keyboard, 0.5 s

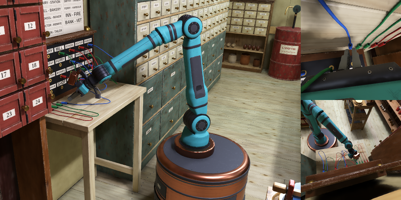R -413 640 1622, -77 64 -1, 1 1 -100, 8. Camera 678, 1 36 93, 100 -4 0

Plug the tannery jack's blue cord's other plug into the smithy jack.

> a14 f10 s1 e6 z19
